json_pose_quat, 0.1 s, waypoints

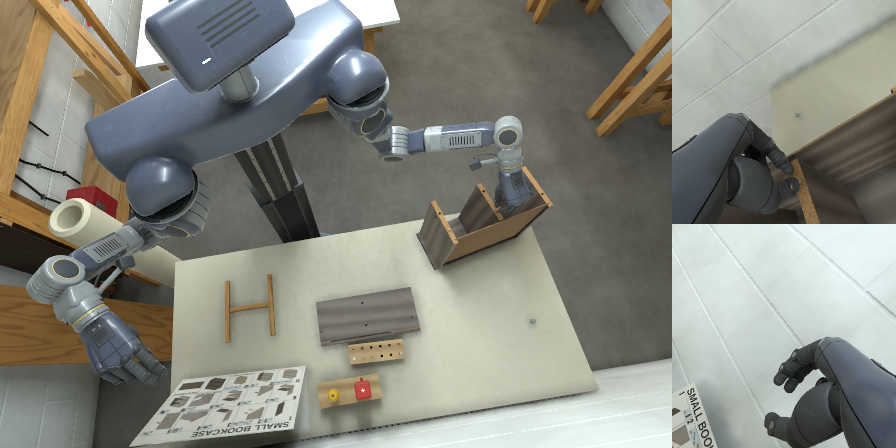R 297 -411 1335, 52 -1 -86, 82 27 50, 30, tips 15 24 124, 23 69 125, 6 69 126, -10 40 66, -21 39 59. L 366 511 1076, 0 -1 -100, -99 15 -1, 0, tips 16 -37 124, 16 -55 126, 7 -44 68, -10 -42 60, -21 -40 54. Base. Camera 529 -74 2031, -37 15 -91, 54 84 -8
{"right": {"position": [0.297, -0.411, 1.335], "rotation": [0.216, 0.581, 0.768, 0.160], "gripper": 0.030, "thumb": [0.015, 0.024, 0.124], "index": [0.023, 0.069, 0.125], "middle": [0.006, 0.069, 0.126], "ring": [-0.010, 0.040, 0.066], "little": [-0.021, 0.039, 0.059]}, "left": {"position": [0.366, 0.511, 1.076], "rotation": [0.001, 0.651, -0.759, 0.004], "gripper": 0.000, "thumb": [0.016, -0.037, 0.124], "index": [0.016, -0.055, 0.126], "middle": [0.007, -0.044, 0.068], "ring": [-0.010, -0.042, 0.060], "little": [-0.021, -0.040, 0.054]}, "base": [0.000, 0.000, 0.000]}

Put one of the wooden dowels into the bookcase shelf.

{"right": {"position": [0.296, -0.411, 1.334], "rotation": [0.216, 0.581, 0.768, 0.163], "thumb": [0.015, 0.025, 0.124]}, "left": {"position": [0.366, 0.511, 1.072], "rotation": [0.001, 0.651, -0.759, 0.000], "gripper": 0.001, "thumb": [0.016, -0.042, 0.123], "index": [0.017, -0.049, 0.124], "little": [-0.021, -0.040, 0.055]}, "base": [0.001, 0.000, 0.001]}
